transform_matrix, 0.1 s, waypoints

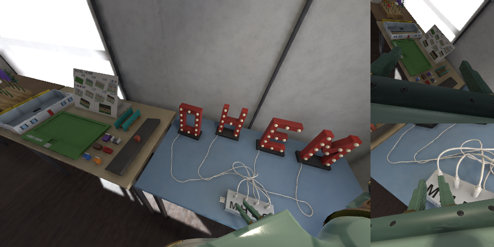R 187 -278 95, 90 8 -44, 9 -100 0, 22. L 363 445 616, 95 10 -29, 18 -96 23, 110. Base. Head -17 44. Camera 108 -24 687, 68 -21 -70, -29 -96 0
right matrix: 0.437 0.087 0.895 0.187 0.040 -0.996 0.077 -0.278 0.899 0.002 -0.439 0.095; gripper: 0.022
left matrix: 0.254 0.176 0.951 0.363 0.273 -0.956 0.104 0.445 0.928 0.233 -0.291 0.616; gripper: 0.110
base: 0.000 0.000 0.000
head: -0.298 0.774

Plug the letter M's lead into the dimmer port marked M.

right matrix: 0.430 0.142 0.892 0.183 0.056 -0.990 0.131 -0.278 0.901 -0.006 -0.433 0.100
head: -0.296 0.774
